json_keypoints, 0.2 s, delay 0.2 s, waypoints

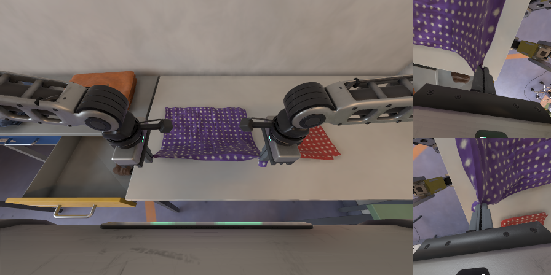R 290 -171 942, 2 0 -100, 100 1 2, 2. L 284 171 941, 2 0 -100, -100 -1 -2, 2. Base. Head 0 57. Camera 110 0 1326, 54 0 -84, 0 -100 0
{"right": {"points": [287.5, -170.7, 1061.8, 278.7, -170.8, 941.6, 300.6, -170.5, 942.0]}, "left": {"points": [281.7, 171.7, 1061.3, 273.6, 171.2, 941.1, 295.3, 171.5, 941.5]}, "base": [0.0, 0.0, 0.000], "head": [0.000, 1.001]}

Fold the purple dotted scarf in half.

{"right": {"points": [299.4, -169.3, 1106.7, 291.2, -169.8, 986.5, 311.9, -169.3, 986.9]}, "left": {"points": [295.6, 173.2, 1106.4, 288.4, 172.9, 986.2, 308.5, 173.5, 986.6]}, "base": [-0.1, 0.1, 0.000]}
